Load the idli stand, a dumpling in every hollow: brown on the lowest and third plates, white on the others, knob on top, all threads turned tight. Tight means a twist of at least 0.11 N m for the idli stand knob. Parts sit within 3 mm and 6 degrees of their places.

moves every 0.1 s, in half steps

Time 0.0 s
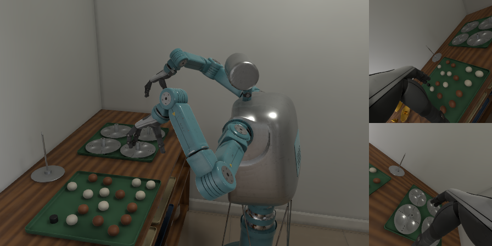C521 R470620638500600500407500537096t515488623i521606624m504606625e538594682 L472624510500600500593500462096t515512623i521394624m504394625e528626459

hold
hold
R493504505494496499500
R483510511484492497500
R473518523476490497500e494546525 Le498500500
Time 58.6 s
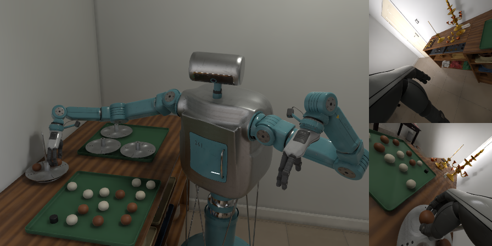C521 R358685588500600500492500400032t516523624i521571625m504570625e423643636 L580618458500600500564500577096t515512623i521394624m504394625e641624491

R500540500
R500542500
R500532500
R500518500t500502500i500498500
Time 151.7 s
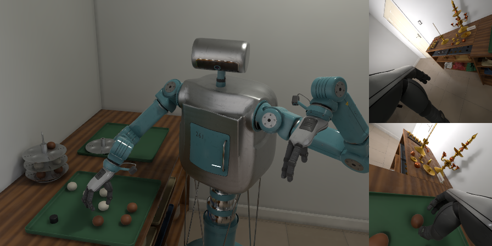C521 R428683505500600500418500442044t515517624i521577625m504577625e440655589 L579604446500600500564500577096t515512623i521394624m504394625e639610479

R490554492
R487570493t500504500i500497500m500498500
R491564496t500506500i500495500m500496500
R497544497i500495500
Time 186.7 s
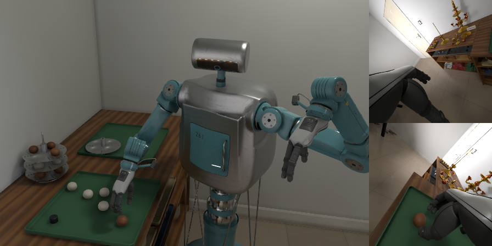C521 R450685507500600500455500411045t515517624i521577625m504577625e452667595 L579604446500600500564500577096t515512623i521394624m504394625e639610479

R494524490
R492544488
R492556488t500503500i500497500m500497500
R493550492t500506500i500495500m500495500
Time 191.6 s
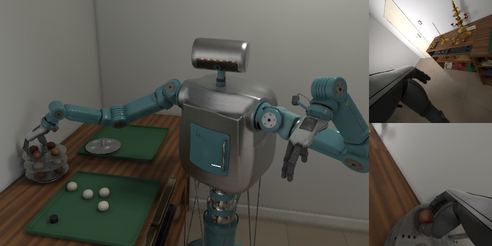C521 R342670576500600500402500482031t515524624i521570625m504570625e426640617 L579604446500600500564500577096t515512623i521394624m504394625e639610479

Rt501500500i500499500m500499500
Rt500499500i500501500m500501500
R500500500t500498500i500502500m500502500
R500492500t500498500i500503500m500503500
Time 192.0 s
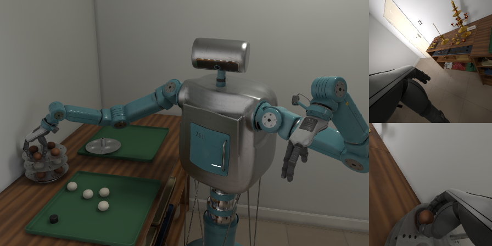C521 R343671576500600500402500482035t515522624i521572625m504571625e427640617 L579604446500600500564500577096t515512623i521394624m504394625e639610479

R500478500t500497500i500503500m500504500
R509456496498504500500t500496500i500505500m500505500
R524434491494512499500t500496500i500503500
R544436485492522500500
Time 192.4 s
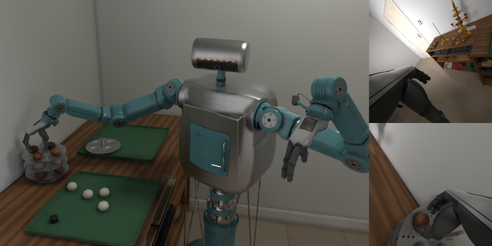C521 R346660575500600498401500488044t515518624i522577625m504576625e426638617 L579604446500600500564500577096t515512623i521394624m504394625e639610479

R561462483490530500500m500501500
R568488488486534499500t500504500i500495500m500495500
R562502505486536499500t500505500i499498500m500499500
R556508525486538499500t500502500m500498500
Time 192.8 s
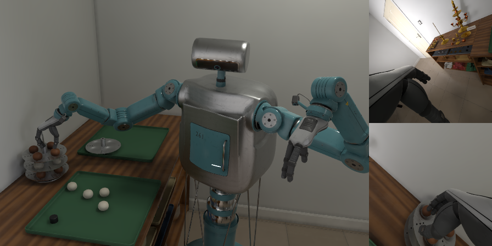C521 R358658573498599489400499509039t515520624i521574625m504574625e430644621 L579604446500600500564500577096t515512623i521394624m504394625e639610479

R551512538485538501500t500501500i500499500m500499500
R546516551487536501500t500504500i500496500m500497500
R542518562487536501500t500501500i501500500m500499500e537532545
R538520570487536503500t500505500i500498500m500498500
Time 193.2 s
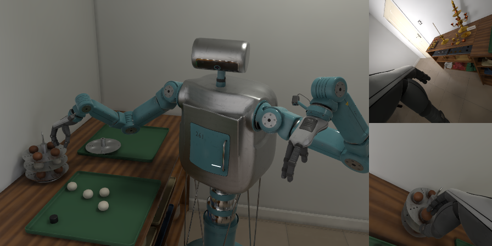C521 R368661584492597479408500538035t516522624i521572625m504573625e437652628 L579604446500600500564500577096t515512623i521394624m504394625e639610479

R535522573489536506500t500499500i500501500m500499500
R534522577489536506500
R534522579490538506500
R534522579490538506500
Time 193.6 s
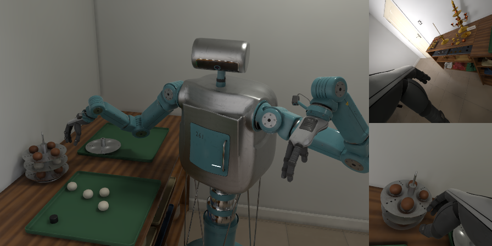C521 R375665600481595475421500561035t515522624i521572625m504572625e449660636 L579604446500600500564500577096t515512623i521394624m504394625e639610479

R534522577490536508500
R534522577492536508500
R534522577492536508500i500499500e563526520
R534522577492538510500e564522518
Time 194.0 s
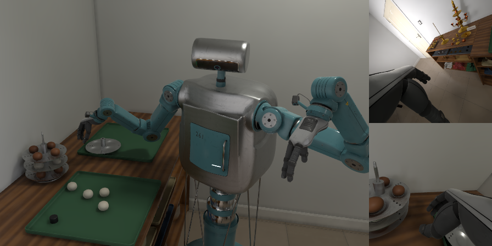C521 R382669617468591475440501580035t515522624i521572625m504572625e462667640 L579604446500600500564500577096t515512623i521394624m504394625e639610479

R534522577494538511500
R534520577495536511500
R535520575495536511500
R535522575495536513500
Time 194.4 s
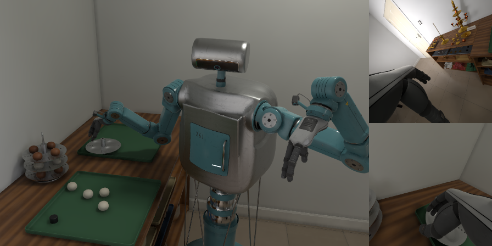C521 R389673633454587481463500593035t515522624i521572625m504572625e476671642 L579604446500600500564500577096t515512623i521394624m504394625e639610479

R533522575495536513500e562514499
R533522575497536514500e556510498
R533522575499538514500e551510493
R533522573499538512500e548508488
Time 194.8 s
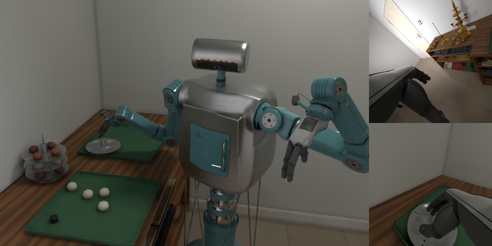C521 R395677647443582491485500599035t515522624i521572625m504572625e488674641 L579604446500600500564500577096t515512623i521394624m504394625e639610479

R532520568499534512500e540506486
R526516559500528510500e532506486
R520512541500520508500e521504490
R509506523501512504500
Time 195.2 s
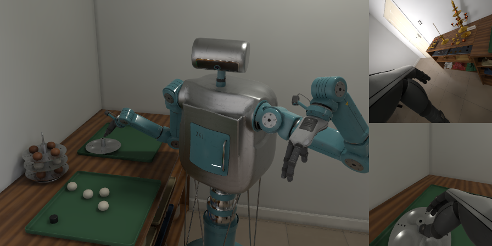C521 R400680660436577504507501600035t515522624i521572625m504572625e495675638 L579604446500600500564500577096t515512623i521394624m504394625e639610479

R504504509
hold
hold
hold
R494510499
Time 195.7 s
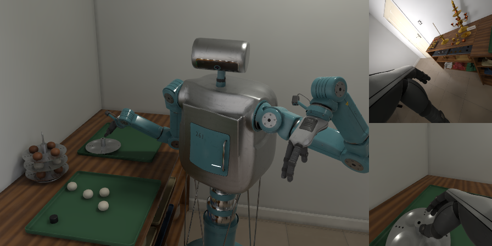C521 R400681661436577505508500600035t515522624i521572625m504572625e496675638 L579604446500600500564500577096t515512623i521394624m504394625e639610479

R488524499
R479542502
R473552502t500503500i500498500m500497500
R473546502t500505500i500496500m500495500e489502494
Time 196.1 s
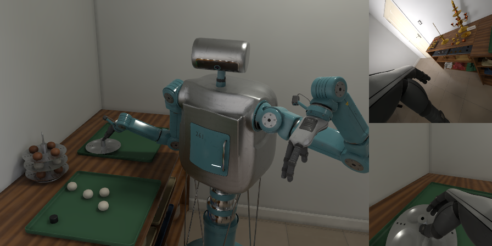C521 R396688661436577505508500600034t515522624i521571625m504571625e494676636 L579604446500600500564500577096t515512623i521394624m504394625e639610479

R482532500i500496500m500495500e490500500
R492514500t500504500i500496500m500495500
R498504500t500504500i500496500m500495500
Rt500504500i500496500m500495500
